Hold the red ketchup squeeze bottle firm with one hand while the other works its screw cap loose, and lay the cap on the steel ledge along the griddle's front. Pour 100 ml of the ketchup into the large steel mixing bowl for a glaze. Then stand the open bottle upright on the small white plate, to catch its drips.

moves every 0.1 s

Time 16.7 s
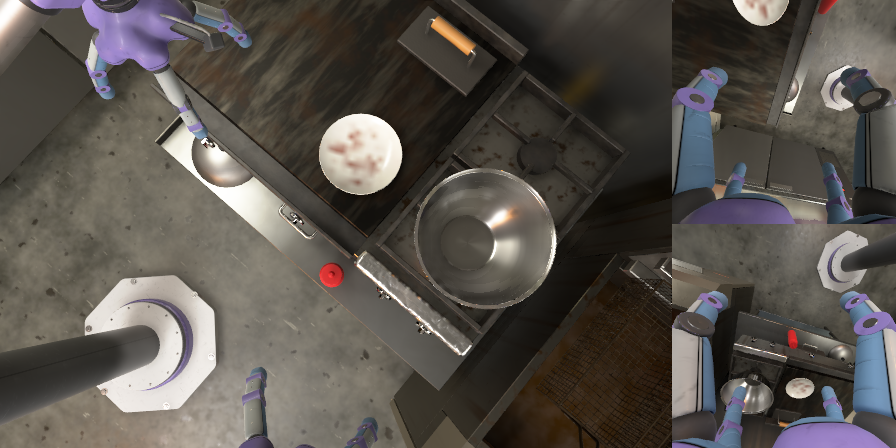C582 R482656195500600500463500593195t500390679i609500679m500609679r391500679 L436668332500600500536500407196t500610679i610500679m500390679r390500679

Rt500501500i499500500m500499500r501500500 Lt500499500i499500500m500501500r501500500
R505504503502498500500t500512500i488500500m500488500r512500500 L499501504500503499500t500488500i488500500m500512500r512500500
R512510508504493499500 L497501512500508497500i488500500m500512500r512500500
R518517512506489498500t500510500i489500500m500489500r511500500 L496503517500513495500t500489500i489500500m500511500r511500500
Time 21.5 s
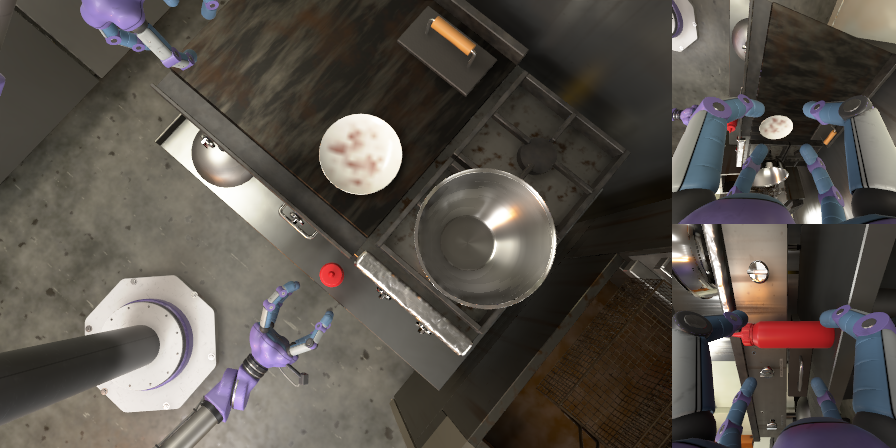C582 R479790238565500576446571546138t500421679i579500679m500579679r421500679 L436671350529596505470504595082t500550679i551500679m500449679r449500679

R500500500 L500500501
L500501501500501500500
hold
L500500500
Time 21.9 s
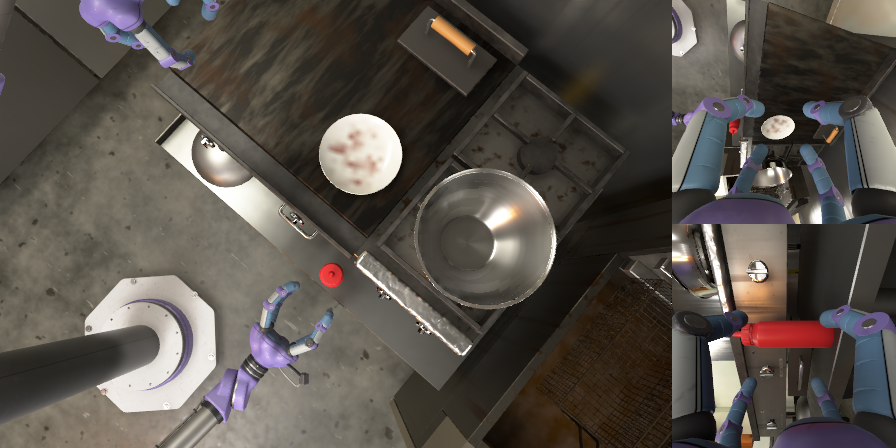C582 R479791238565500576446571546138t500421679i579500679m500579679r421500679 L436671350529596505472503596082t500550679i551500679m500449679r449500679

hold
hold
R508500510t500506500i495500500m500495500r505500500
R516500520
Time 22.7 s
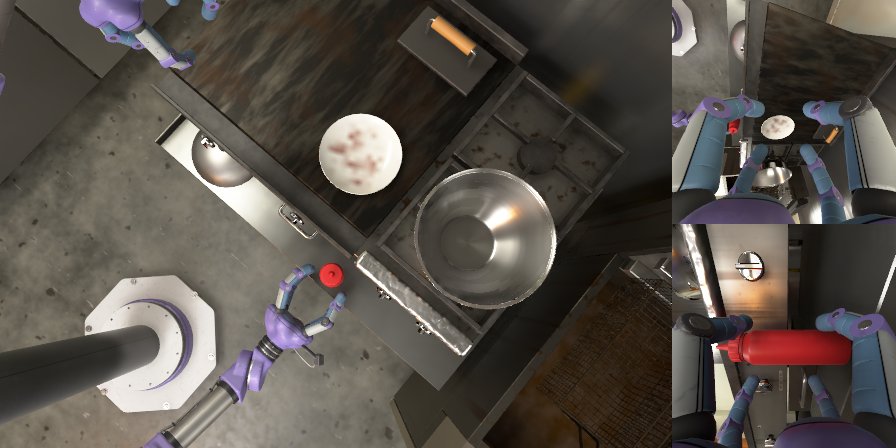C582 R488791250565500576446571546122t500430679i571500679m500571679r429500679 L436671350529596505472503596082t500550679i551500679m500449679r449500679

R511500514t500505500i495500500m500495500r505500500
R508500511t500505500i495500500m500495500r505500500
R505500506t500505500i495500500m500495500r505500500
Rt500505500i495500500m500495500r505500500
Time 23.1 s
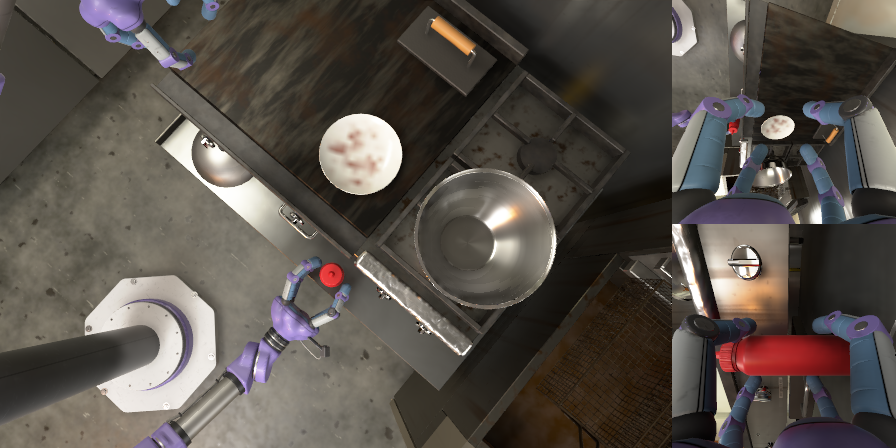C582 R492790254565500576446571546110t500436679i565500679m500565679r435500679 L436671350529596505472503596082t500550679i551500679m500449679r449500679

R500500500t500505500i495500500m500495500r505500500
Rt500505500i495500500m500495500r505500500
Rt500505500i495500500m500495500r505500500
Rt500505500i495500500m500495500r505500500
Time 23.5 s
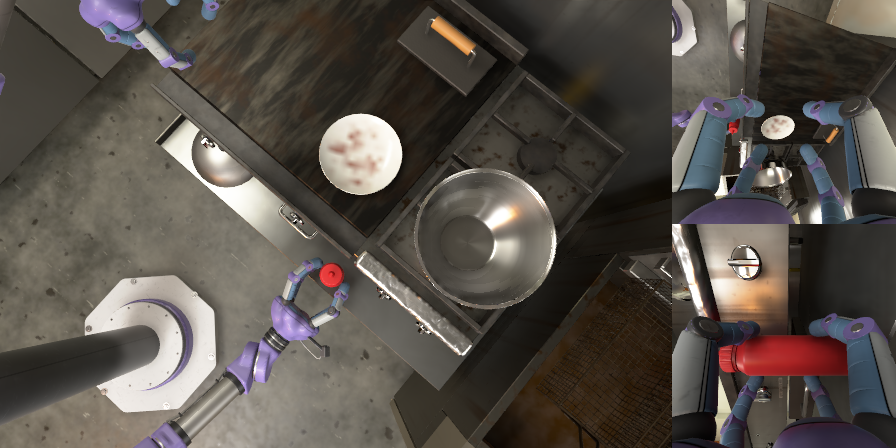C582 R491790254565500576446571546098t500442679i560500679m500560679r440500679 L436671350529596505472503596082t500550679i551500679m500449679r449500679

Rt500505500i495500500m500495500r505500500
Rt500505500i495500500m500495500r505500500
Rt500499500i495500500m500495500r505500500
Rt500498500i495500500m500495500r505500500
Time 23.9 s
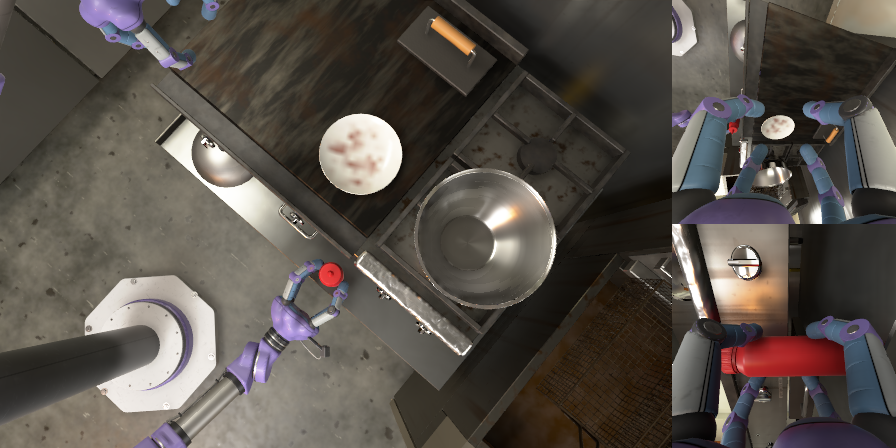C582 R491790254565500576446571546090t500445679i555500679m500554679r446500679 L436671350529596505472503596082t500550679i551500679m500449679r449500679

Ri499500500m500495500r505500500
Ri501500500m500495500r505500500
Rt500501500i498500500m500499500r501500500
Rt500507499i490500498m500492498r508500498
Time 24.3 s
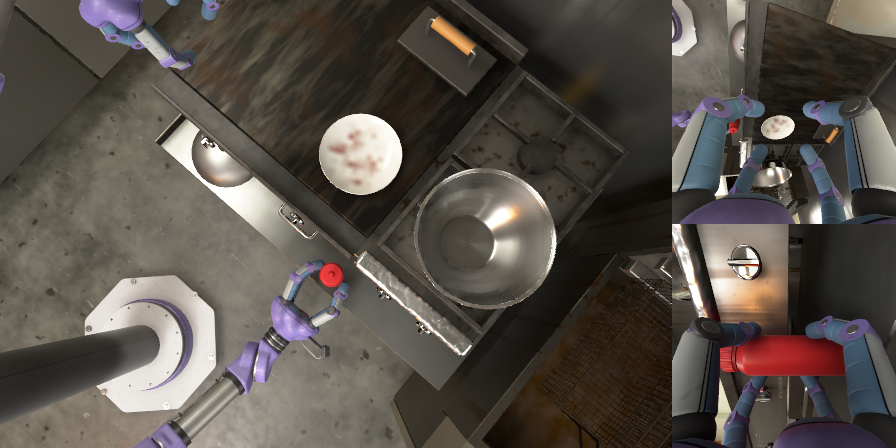C582 R491790254565500576446571546088t500444679i555500679m500551679r449500679 L436671350529596505472503596082t500550679i551500679m500449679r449500679

Rt500512497i481500495m500484495r515500495
Rt500515496i477501493m500479493r521500493
Ri480502494m502481494r520498494
Ri483504495r517496495
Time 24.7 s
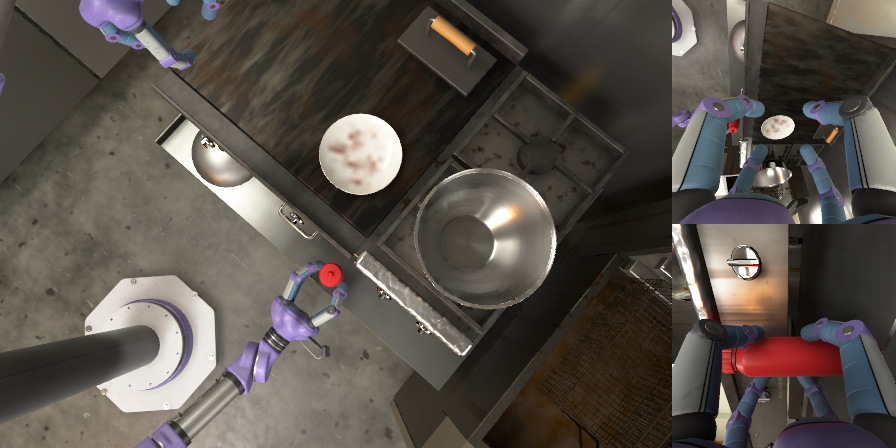C582 R491790254565500576446571546077t500449678i548497678m497545677r454503677 L436671350529596505472503596082t500550679i551500679m500449679r449500679

Rm505485495r515494495
R499496499t500517494i474505490m505476490r524494490
R498488498t500520492i470505488m506472488r528493488
R497475497t500520493i470506488m506471488r529493488 L499500500501503500500
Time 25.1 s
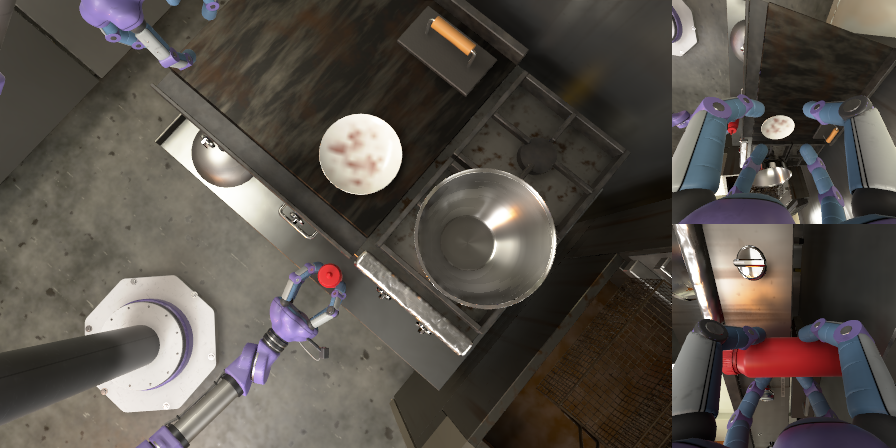C582 R491789254565500576446571546072t500452677i545496677m496544676r456505676 L436671350529596505472503596082t500550679i551500679m500449679r449500679

R495463498500498500500i473508489m507473489r527490489 L499500500502508500500
R491455499500496500500i473509489r527489489 L498500501503513501500
R489450500501494499500i473510489m508474489r526488489 L498499501504516501500
R487448502501492499500 L498499501504518501500
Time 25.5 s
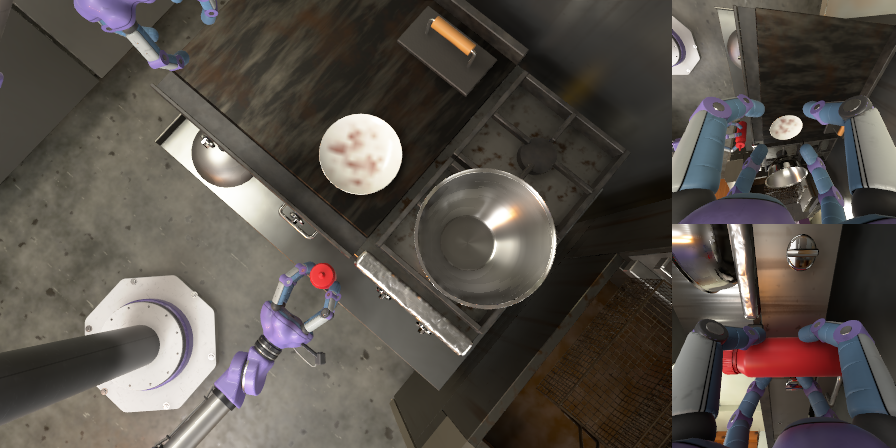C582 R487769254560501580443571542071t500452677i545496677m496543676r457505677 L435671350529596504491498600082t500550679i551500679m500449679r449500679

R487448504501491499500i473511489m509474489r526487489 L498499501504519501500
R487448505501490500500 L498499501504519501500
R486448506500490500500i473512489r526485488 L498499501504518500500
R486451507500490499500 L498499501504517500500
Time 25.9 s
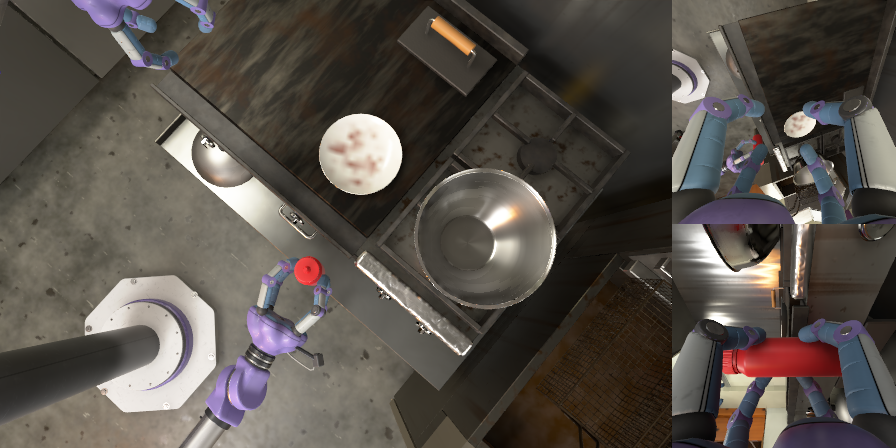C582 R481747256549501587438571534071t500452677i545496677m496543676r457504677 L434671350529596502519493598082t500550679i551500679m500449679r449500679

R487457510501491499500i473513489m510474489r527484488 L498500501504516500500
R488462512501491500500 L498499501503515501500
R488467514500491500500i473514489m511474489r527483488 L498500501503513501500
R488472516500492499500 L498499501502511500500
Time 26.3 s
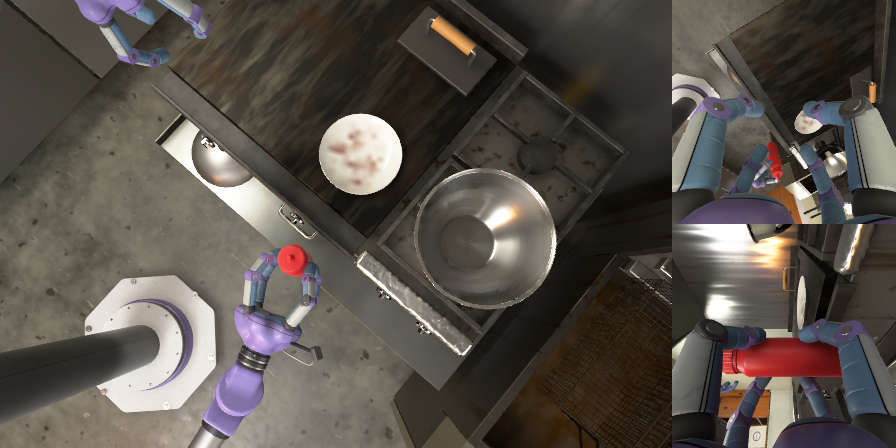C582 R475732261538501593435571526071t500452677i545497677m496543676r457504677 L433670351528596500539488591082t500550679i551500679m500449679r449500679

R489476518500492499500i473515488m512474488r526482487 L499500500502511500500
R488475522500491499500 L499500501503512500500
R485475529499490499500i473516488m513474489r526481488 L499500501503514501500
R483476536499489498500 L498500501503516501500
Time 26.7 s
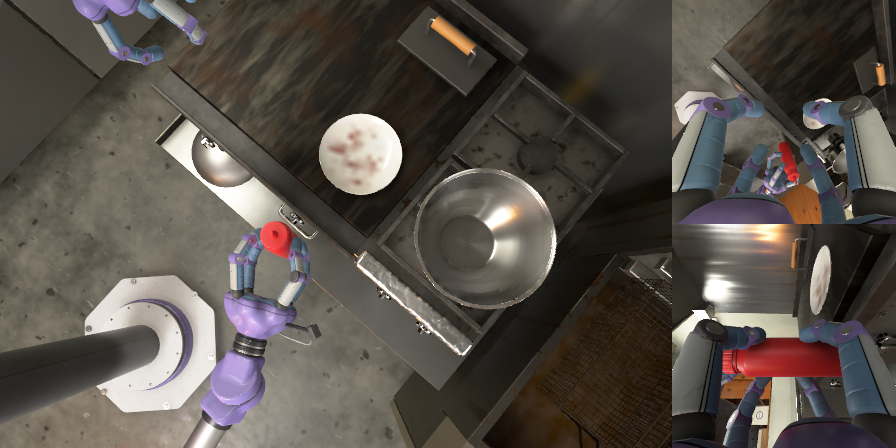C582 R469722272525501597433573517071t500452677i545497677m496543676r457504677 L433670351527596499556486582082t500550679i551500679m500449679r449500679

R482480542499488497500 L497499502504518501500
R482485546498488497500i473517487m514474488r526480487 L498499501504518500500
R482489549498488497500 L498499501504518500500
R483493549498488497500i473518487r526479487 L498499501504519501500
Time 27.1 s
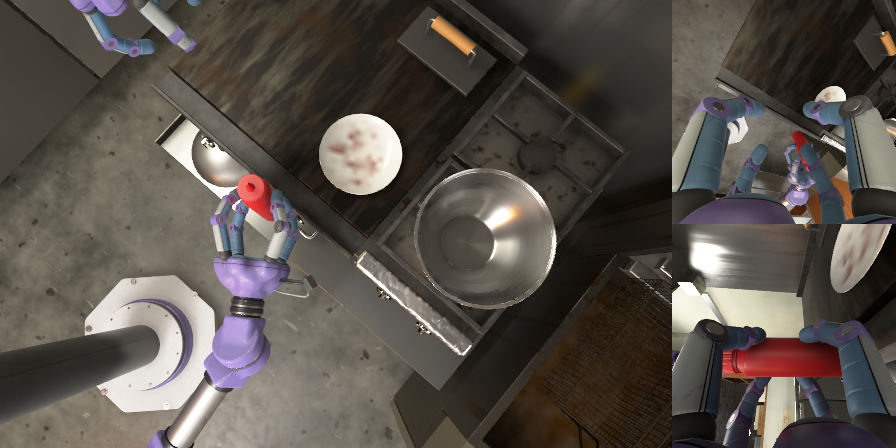C582 R461716291509502600435576504071t500452677i545497677m496543676r457504677 L432670352526597497576482563082t500550679i551500679m500449679r449500679

R483494550498488497500 L498499500504519501500
R482494550498489497500t499518493i473519487m515474488 L498500500504518500500
R482494550498489497500 L498500501504518500500
R483495550498488497500 L498499501504518501500
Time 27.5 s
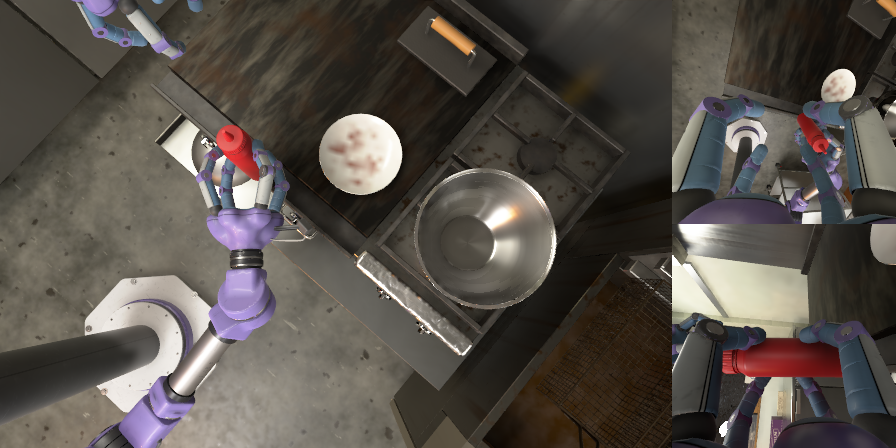C582 R453714312493505600438578491071t500452677i545498677m496543676r457503677 L431670352524597496590479539082t500550679i551500679m500449679r449500679

R483495550498488497500t499518493i473520487m517474488 L498499501504518501500
R482494550498489497500 L498500501504518501500
R482494550498489497500 L498500501503516500500
R484494548498490497500 L499499501503514500500
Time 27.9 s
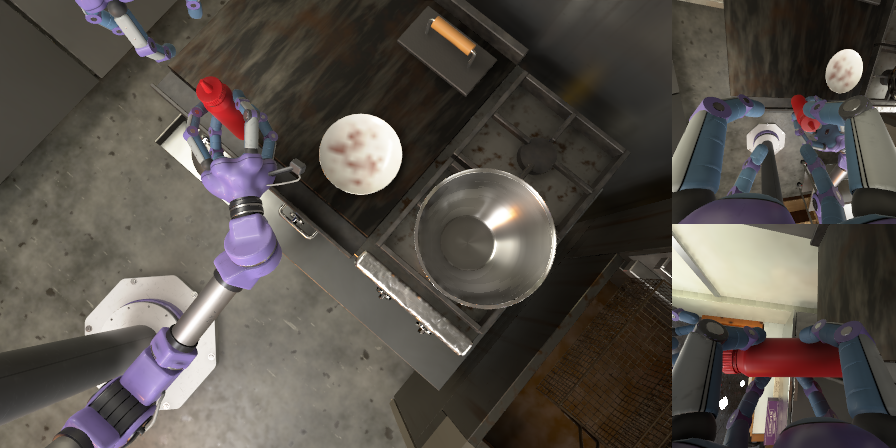C582 R445712333476508597444580480071t500452677i545498677m496544676r457504677 L430670352522598496597479514082t500550679i551500679m500449679r449500679

R486495543498491497500 L499499501503512500500
R487496536499492498500t499518493m518474488 L499499500502511501500
R490497529499493498500 L499500500501508501500
R493498521499496499500 L499500501501506500500
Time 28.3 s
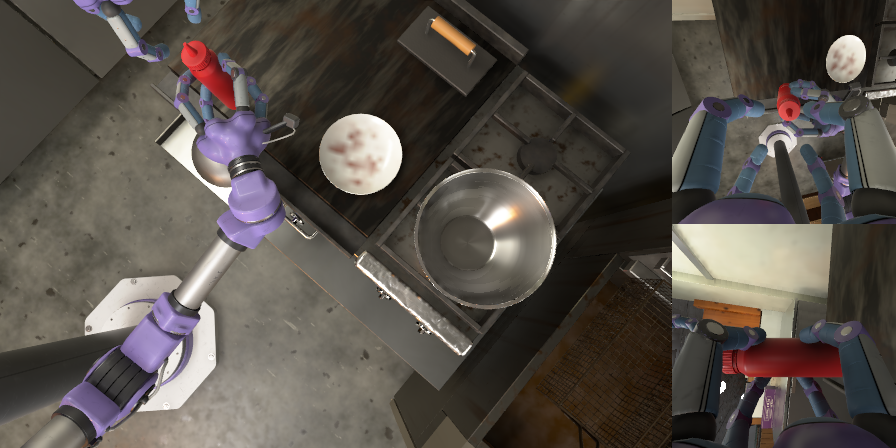C582 R440711348466510593449581472071t500453677i545498677m496544677r457504677 L430670352520598496598480499082t500550679i551500679m500449679r449500679

R496498510499498499500t499518493m519473487
hold
hold
Rt499518493m520473487
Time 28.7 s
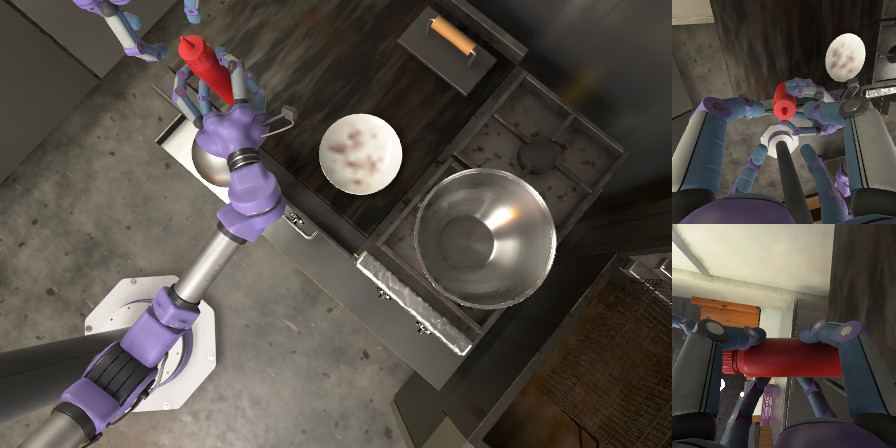C582 R439711349465511593450582471071t500452677i545498677m496544677r457504677 L430669352521598496598479497082t500550679i551500679m500449679r449500679

hold
hold
Rt499518493m521473487 L502513499t500495500i495500500m500505500r505500500
L505526498
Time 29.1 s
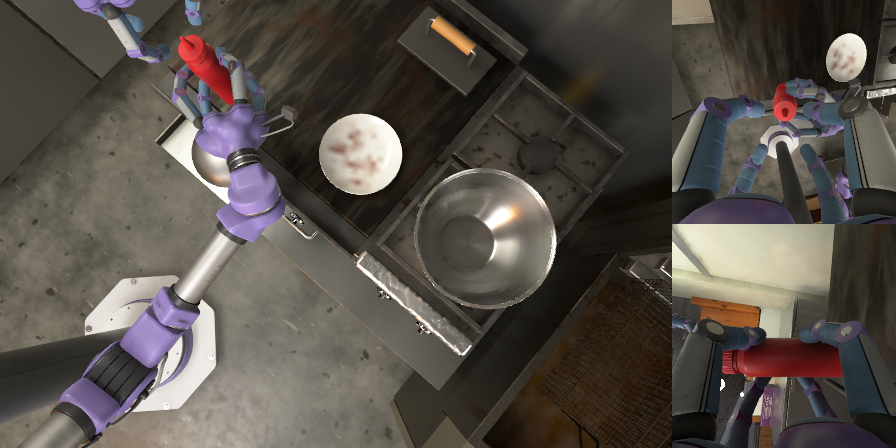C582 R439711349465511593450582471071t500453677i545498677m497544677r457504677 L430673352521598496598479498077t500548679i549500679m500451679r451500679

L507533497500501501500t500494500i495500500m500505500r505500500
L507531497t500495500i495500500m500505500r505500500
L505529497t500495500i495500500m500505500r505500500
L504525499t500495500i495500500m500505500r505500500
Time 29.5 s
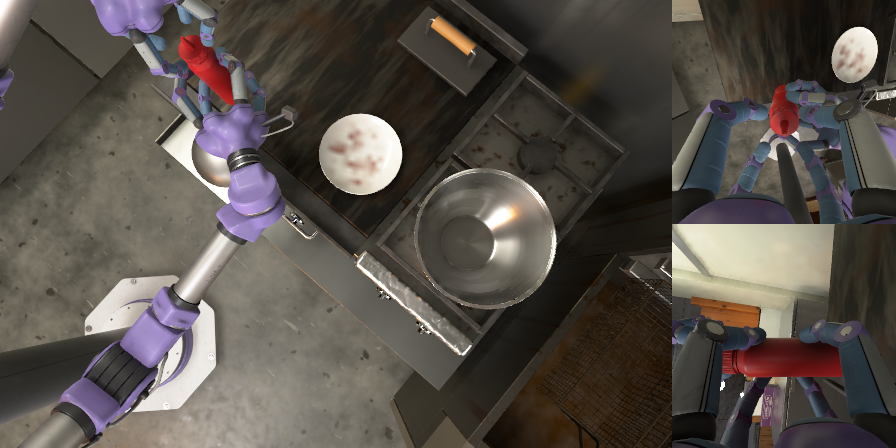C582 R439711349465511593450582471071t500453677i545498677m497544677r457504677 L433684351520598496598480497066t500542679i544500679m500456679r456500679

Rt499518493 L504520500t500495500i495500500m500505500r505500500
Rt499518493 L503515499t500495500i495500500m500505500r505500500
Rt499518493 L502508499t500495500i495500500m500505500r505500500
Rt499518493 L500502500t500495500i495500500m500505500r505500500
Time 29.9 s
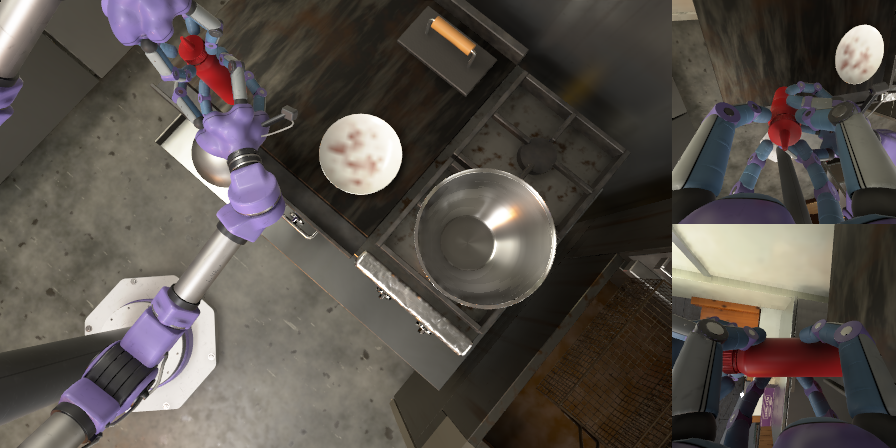C582 R439711349465511593450582471071t500453677i545498677m497544677r457504677 L434691351520598496598480497053t500535679i537500679m500463679r463500679

Rt499518493 Lt500495500i495500500m500505500r505500500
Rt499518493 L500500500t500495500i495500500m500505500r505500500
Rt499518493 Lt500500499i495500500m500505500r505500500
Rt499518494 Lt500501499i495500500m500505500r505500500
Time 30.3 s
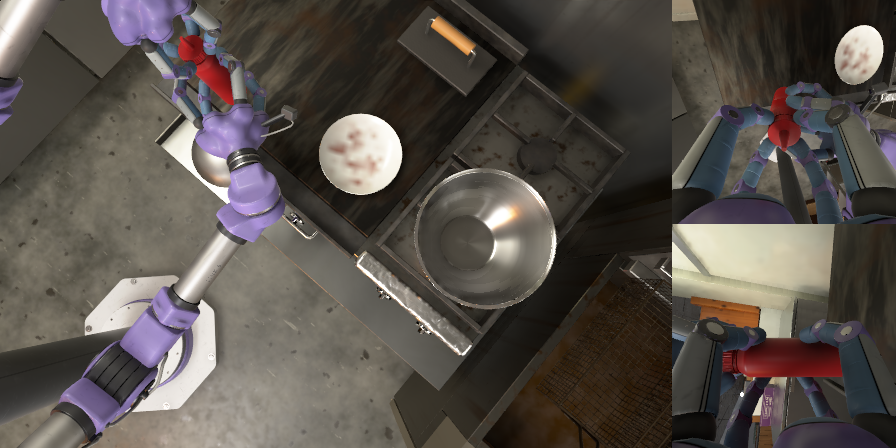C582 R439711349465511593450582471071t500453677i545498677m497544677r457504677 L434691351520598496598480497045t500533679i533500679m500468679r468500679

Rt499518494 Li499500500m500506500r501500500
Rt499518493 Lt500499500i498500499m500501499r502500499
Rt499518493r527479487 Lt500490496i485500493m500514493r515500493
Rt499518493 Lt500481491i472500485m500526485r528500485
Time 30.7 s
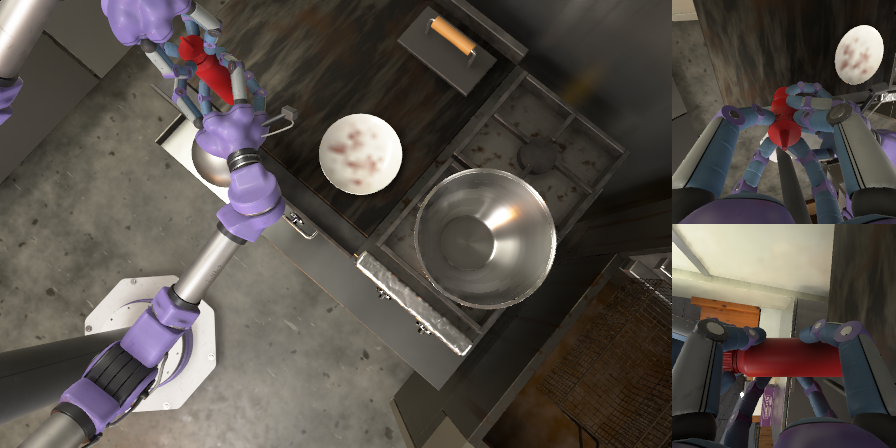C582 R439711349465511593450582471071t500453677i545498677m497544677r457504677 L434691351520598496598480497042t500532678i531500679m500471678r469500679

Rt499518493 Lt500475486i463500478m500535478r536499478
Rt499518493 L500500500499494500500t500476487m500533480
Rt499518493 L500500500497484501500r535500479
Rt499518494i473520488 L500499500494471502500i465499479r534501480
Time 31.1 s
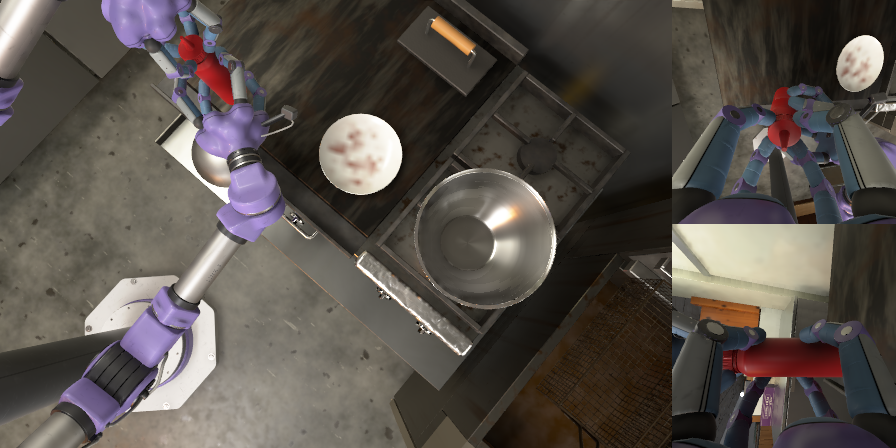C582 R439711349465512593450581471072t500452677i545498677m497544676r457504677 L434691351520598496597481512040t500531678i531502679m504472678r471497678

Rt499518493 L500499500492461502500m497533480r533503480
Rt499518493i473520487 L499499500491454502500i464495479m492533481r531507482
R501500499t499519493m521474488 L499500501490452502500i463492478m489533480r530509482
Rt499519493 L500500501490451502500
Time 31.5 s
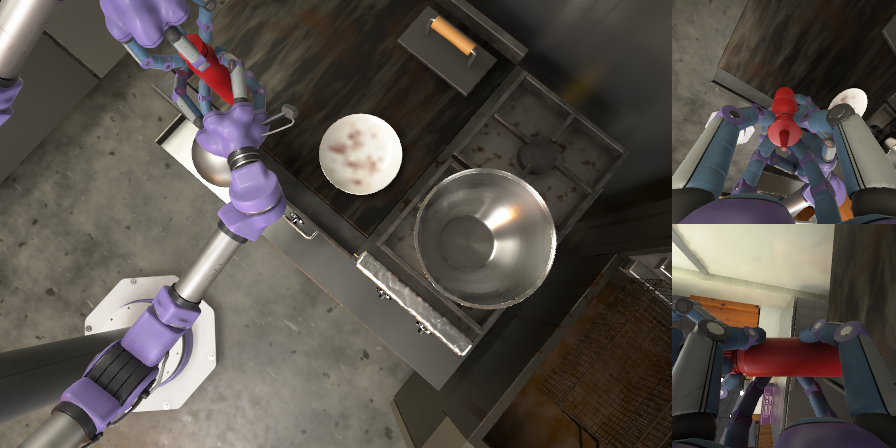C582 R439711349465512593450581470072t500452677i546498677m497544677r457504677 L434691351520598496570489570040t500531678i530500678m500472678r470500678

Rt499518493 L500500500490452502500i463496478m495532480
Rt498518493 L499499500491452502500i466499480m500532481r535502480
Rt498518493 L499499500491452503500
Rt498518493 L500499500490453503500
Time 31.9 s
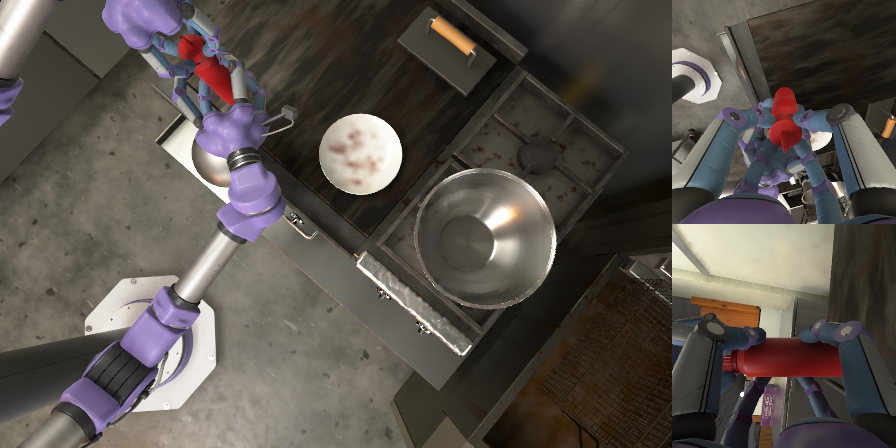C582 R439711349465511593450581471072t500452677i545498677m497544677r457504677 L434691351520598496508503600040t500531678i529498678m497472678r469501679

Rt498518493 L500499500490453502500i467501480m502532480r536501479
Rt498518493 L499500501491453502500
Rt498518493 L499500501491453503500
Rt498518493 L499499500490453503500
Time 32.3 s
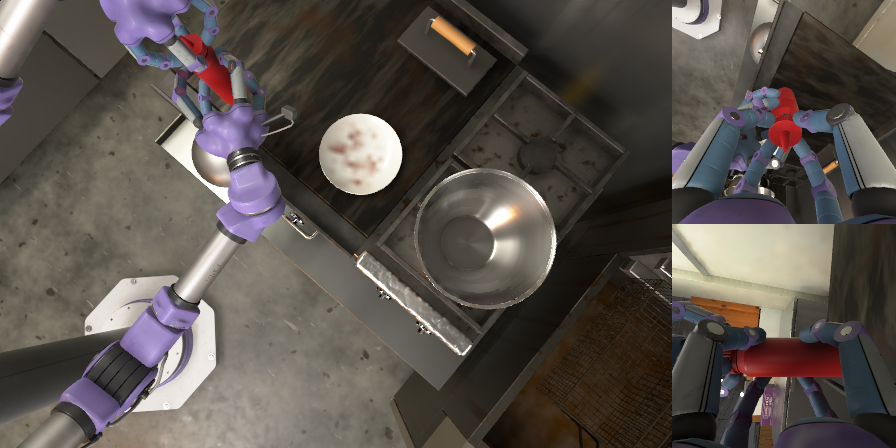C582 R439711349465512593450581471072t500452677i545498677m497544677r457504677 L434691351520598496443515581040t500531678i529499678m498472678r469501679

Rt498518493 L499499500490453503500
Rt498518493 L499500501491453503500i467501480m502532481r536501479
Rt498518493 L499500501491453503500
Rt498518493 L499499500490453503500
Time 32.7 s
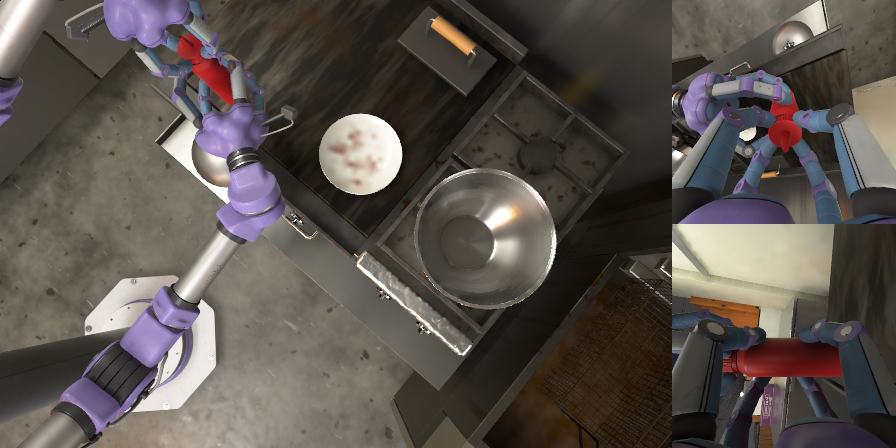C582 R439711349465512593450582471072t500452677i545498677m497544677r457504677 L434691351520598496408520533040t500531678i529499678m498472678r469500679

Rt498518493 L499499500490453503500
Rt498518493 L499500500490453503500
Rt498518493 L499500500490453502500
Rt498518493 L498499500490453502500
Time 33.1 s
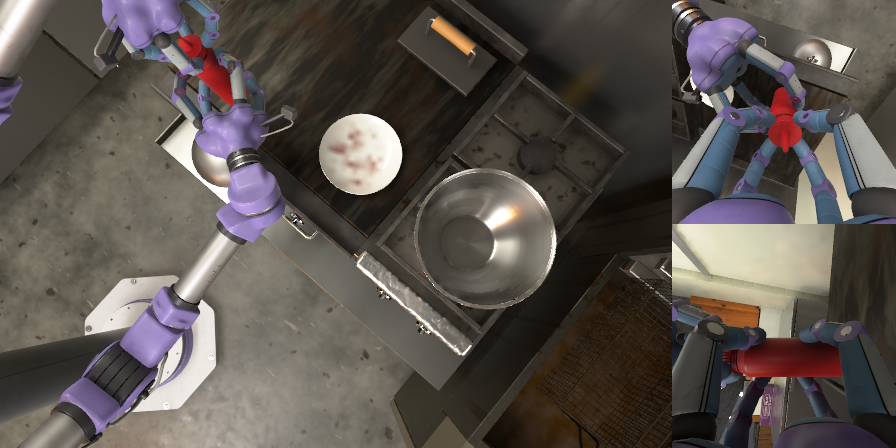C582 R439711349465512593450582471071t500453677i545498677m497544677r457504677 L434690351520598496412517456040t500531678i529499678m499472678r469500678

Rt498518493 L498499500490453503500
Rt498518493 L499500500490453503500
Rt498518493 L499500500490453503500
Rt498518493 L499500499490453503500
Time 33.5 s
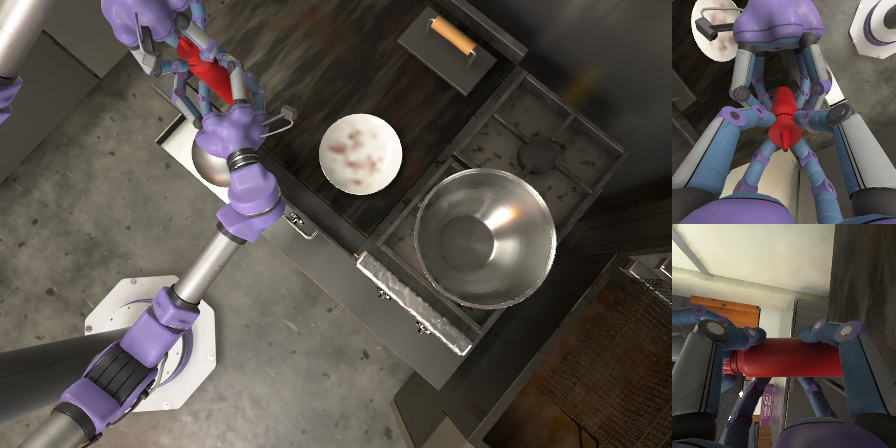C582 R439711349465511593450582471071t500453677i545498677m497544677r457504677 L434690351520598496460504408040t500531678i530499678m499472678r470500678

Rt498518493 L499499499490453502500t500476487i466502480m502532481r536501478
Rt498518493 L500499499490453502500
Rt498518493 L500500499490453502500
Rt498518493 L500500499490453503500
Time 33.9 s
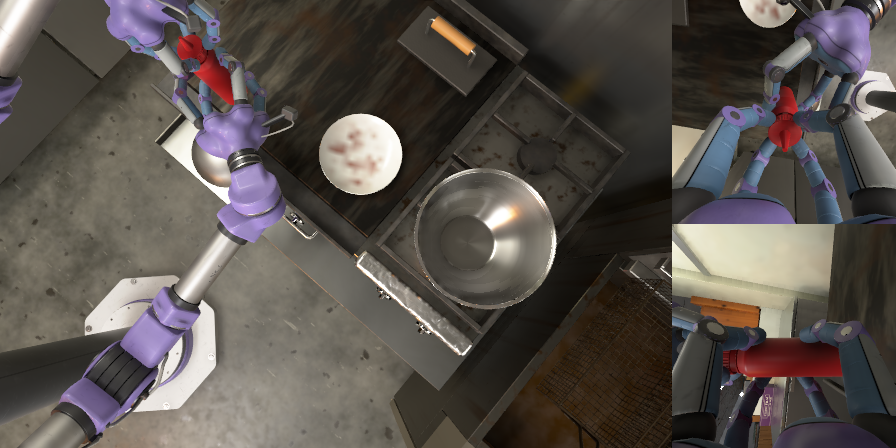C582 R439711349465511593450582471071t500453677i545498677m497544677r457504677 L434690351520598496528490404040t500531678i530500678m500472678r470499678

Rt498518493 L499500499491453502500
Rt498517493i472520487 L500499500491454502500
Rt498517493 L499497500493467501500
Rt498518493 L499493500497485501500
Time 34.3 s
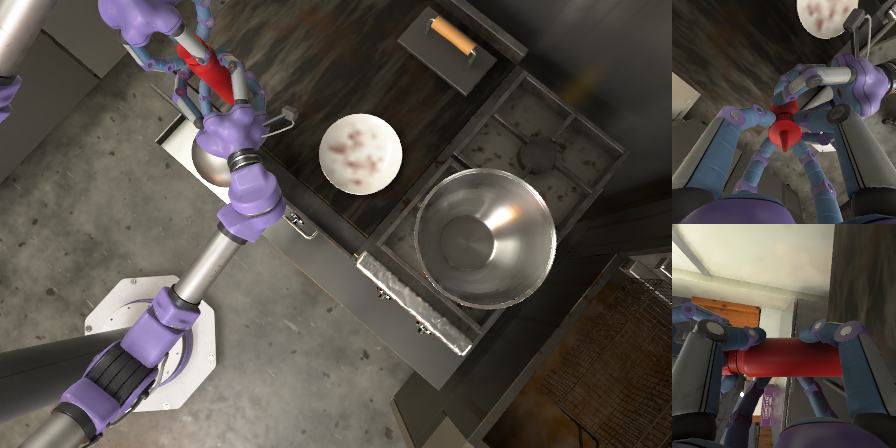C582 R439711349465511593450582471072t500453677i545498677m497544677r457504677 L434689351520598496574482435040t500531678i530500678m500472678r470499678

Rt498518493r526479487 L498489500
Rt498518494 L497486500i466500480m500531482r535502479
Rt498518494 L497489500
Rt498518493
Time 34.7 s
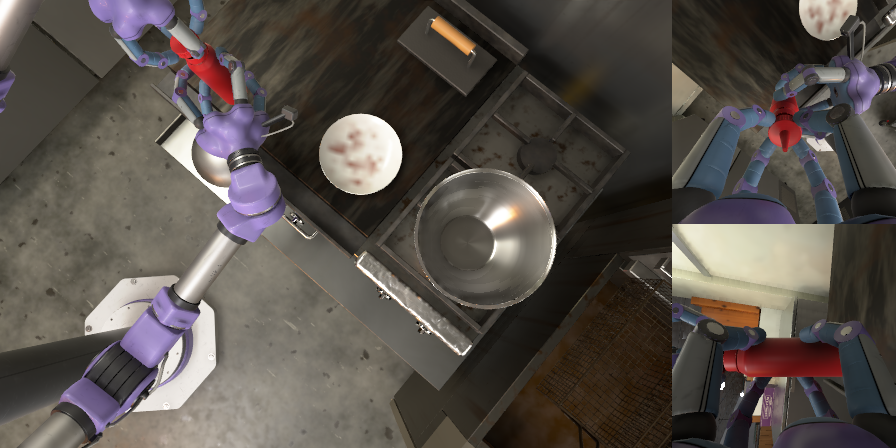C582 R439711349465511593450582471072t500453677i545498677m497544677r457504677 L433685351520598496574483435040t500531678i530500678m500472678r470500678

Rt498518493 L500499500
Rt498518493
Rt498518493
Rt498518493
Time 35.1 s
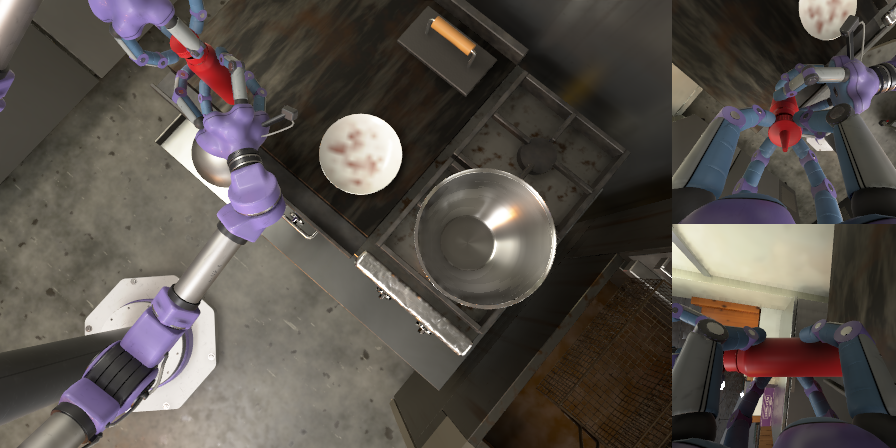C582 R439711349465511593450582471072t500453677i545498677m497544677r457504677 L433685351519598496574483435040t500531678i530500678m500472678r470500678

Rt498518493
Rt498518493 L499497501
Rt498518493 L494488503500501499500
Rt498518493 L485485508502503499500
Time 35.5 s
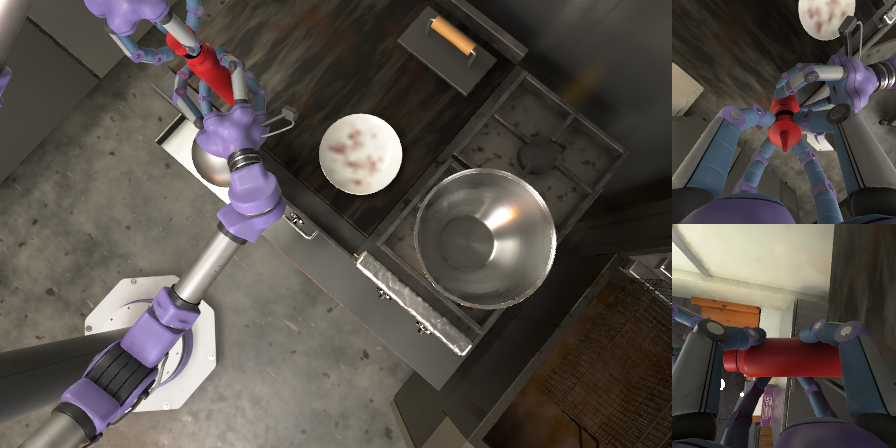C582 R439711349465511593450582471072t500453677i545498677m497544677r457504677 L431682352520598496573482434040t500531678i530500678m500472678r470500678

Rt498518493 L472494516504506497500
R502498499t498518493 L463511520506509496500
R509494494501502500500t498518493 L460527516507511497500
R519488488501504501500t498518493 L465537506507511497500
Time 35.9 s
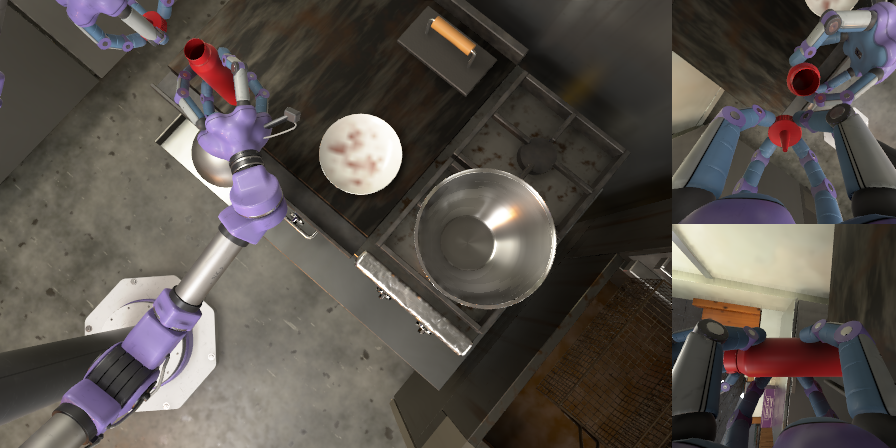C582 R441709347467510594449582473072t500453677i545498677m497544677r457504677 L416687359525597503563486424040t500531678i530500678m500472678r470500678

R529483480501505501500t498518493 L471544496506511498500
R536479476501506501500t498518493 L475548490505511499500
R539477474501507502500t498518493 L476548485504510500500
R540476473501507502500t498518493 L476547483504509501500
